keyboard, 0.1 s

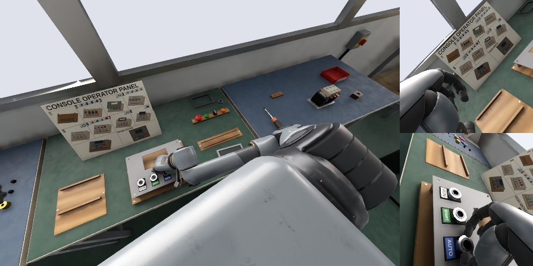R -154 659 208, 0 100 0, -97 0 23, 12, tips 15 27 107, 26 65 109, 6 45 63, -14 43 57. L -530 424 29, 0 100 0, 14 0 -99, 19, tips 18 -21 108, 26 -70 109, 6 -44 75, -13 -40 67. Base. Head -33 57. Camera 715, 0 84 54, 100 0 0

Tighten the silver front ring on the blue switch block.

R> d1 e12 x12 thumb -1 -2 1 index 1 3 1
